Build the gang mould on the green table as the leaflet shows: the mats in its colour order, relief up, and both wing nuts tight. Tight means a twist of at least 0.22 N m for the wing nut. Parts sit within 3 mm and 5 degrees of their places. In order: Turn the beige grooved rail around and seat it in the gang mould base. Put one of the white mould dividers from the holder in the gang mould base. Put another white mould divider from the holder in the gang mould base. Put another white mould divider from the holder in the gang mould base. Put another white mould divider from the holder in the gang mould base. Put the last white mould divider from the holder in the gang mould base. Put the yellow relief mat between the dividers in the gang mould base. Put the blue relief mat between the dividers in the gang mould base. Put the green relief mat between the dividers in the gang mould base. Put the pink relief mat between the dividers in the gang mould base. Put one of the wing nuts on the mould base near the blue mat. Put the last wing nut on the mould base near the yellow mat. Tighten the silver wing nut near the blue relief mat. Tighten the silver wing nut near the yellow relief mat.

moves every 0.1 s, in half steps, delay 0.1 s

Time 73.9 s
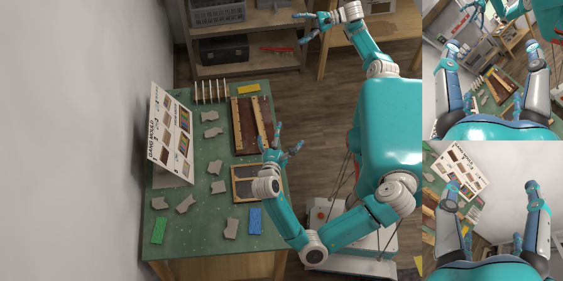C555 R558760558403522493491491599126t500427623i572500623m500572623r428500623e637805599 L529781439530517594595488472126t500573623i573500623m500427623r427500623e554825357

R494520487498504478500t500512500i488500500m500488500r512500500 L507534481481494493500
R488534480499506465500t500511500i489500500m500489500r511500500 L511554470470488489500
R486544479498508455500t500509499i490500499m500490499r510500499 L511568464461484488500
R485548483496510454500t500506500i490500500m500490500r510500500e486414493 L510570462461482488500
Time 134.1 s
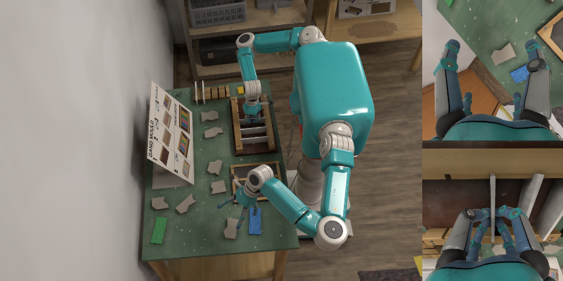C555 R507869531497600497432495427012t500488623i513500622m500513623r488500623e509819605 L488841402457589482496518598126t500573623i573500623m500427623r427500623e562801361

Rt500493501i507500501m500507500
Rt500496501i503500501m500504500
Rr498500501
R502494500
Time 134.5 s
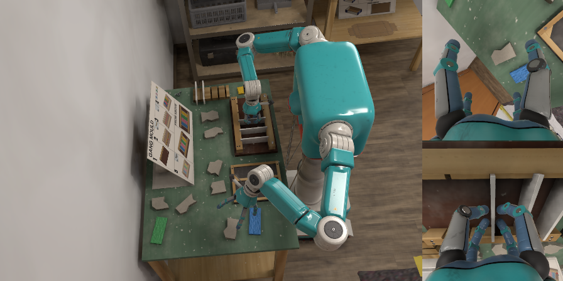C555 R507869531497600497432495427024t500481623i519500623m500519623r482500623e509819605 L488841402457589482496518598126t500573623i573500623m500427623r427500623e562801361

R502478500
R500458502
R496446504498504502500
R491442511499510506500e493462513
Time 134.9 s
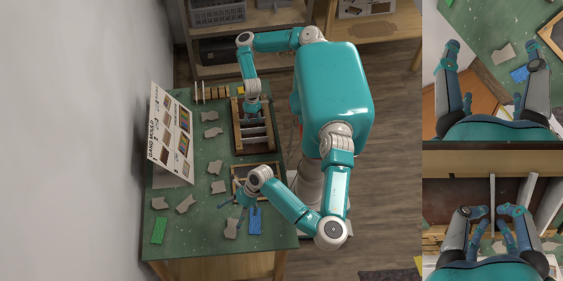C555 R507863532496600496432495427024t500481623i518500623m500519623r481500623e508815605 L488842402457589482496518598126t500573623i573500623m500427623r427500623e562801361

R475452527496520515500
R460466539492532521500
R449474552487542526500
R442474557483548528500
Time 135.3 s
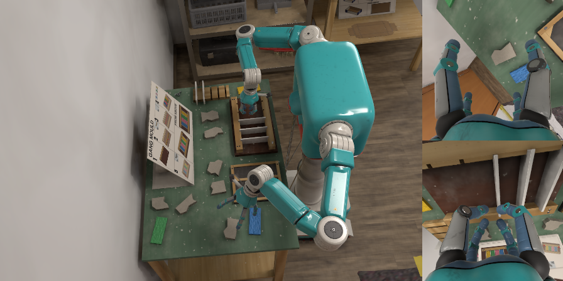C555 R500854538484598494421483441024t500482623i518500623m500519623r481500623e511810615 L488842402457589482496518598126t500573623i573500623m500427623r427500623e562801361

R438476561481550528500
R435478564479550529500
R431482566479552525500
R427486569478554517500
